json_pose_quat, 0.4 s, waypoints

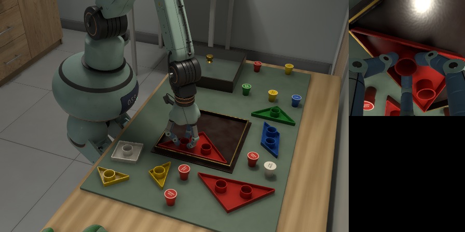R 352 -228 47, 2 -2 -100, 87 50 1, 27, tips 0 -22 146, 17 11 146, -19 11 146. Base. Camera 675 -1141 857, -29 75 -59, 93 37 0
{"arm": {"position": [0.352, -0.228, 0.047], "rotation": [0.015, 0.500, 0.866, -0.001], "gripper": 0.027, "thumb": [0.000, -0.022, 0.146], "index": [0.017, 0.011, 0.146], "middle": [-0.019, 0.011, 0.146]}, "base": [0.000, 0.000, 0.000]}

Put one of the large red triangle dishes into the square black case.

{"arm": {"position": [0.352, -0.228, 0.041], "rotation": [0.016, 0.500, 0.866, 0.000], "gripper": 0.012, "thumb": [0.000, -0.017, 0.144], "index": [0.012, 0.006, 0.143], "middle": [-0.012, 0.006, 0.143]}}
